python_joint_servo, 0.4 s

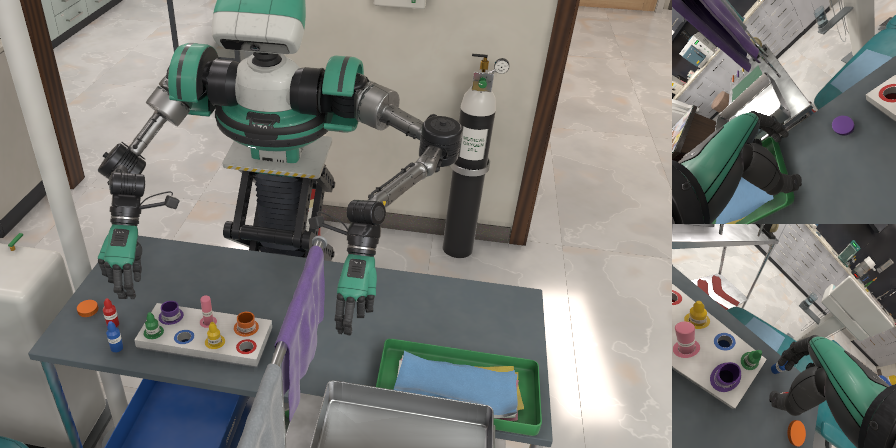R joints 53 28 -35 93 32 -84 27, 611 -157 127, 0 0 -100, 99 10 0, 41, tips 15 19 124, 23 75 125, 7 75 125, -10 40 66, -21 40 59. L joints 89 62 -85 90 66 -56 34, 612 326 130, 1 1 -100, -100 0 -1, 61, tips 15 -9 125, 23 -85 126, 6 -85 126, -10 -40 66, -21 -39 59. Torso joints 259. Base. Camera 1620 497 1115, -79 -16 -59, -20 98 1
right.servo_j([0.924, 0.490, -0.609, 1.628, 0.552, -1.458, 0.473])
right.gripper.move(0.041)
right.move_thumb(0.015, 0.019, 0.124)
right.move_index(0.023, 0.075, 0.125)
right.move_middle(0.007, 0.075, 0.125)
right.move_ring(-0.010, 0.040, 0.066)
right.move_little(-0.021, 0.040, 0.059)
left.servo_j([1.545, 1.090, -1.490, 1.576, 1.151, -0.969, 0.600])
left.gripper.move(0.061)
left.move_thumb(0.015, -0.009, 0.125)
left.move_index(0.023, -0.085, 0.126)
left.move_middle(0.006, -0.085, 0.126)
left.move_ring(-0.010, -0.040, 0.066)
left.move_little(-0.021, -0.039, 0.059)
torso.move(0.259)
base.move(0.000, 0.000, 0.000)

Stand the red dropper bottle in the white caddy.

right.servo_j([0.880, 0.560, -0.553, 1.606, 0.551, -1.423, 0.480])
right.move_index(0.023, 0.074, 0.125)
right.move_ring(-0.010, 0.040, 0.065)
right.move_little(-0.022, 0.040, 0.058)
left.gripper.move(0.062)
left.move_thumb(0.015, -0.008, 0.124)
left.move_index(0.023, -0.084, 0.126)
left.move_little(-0.022, -0.039, 0.058)
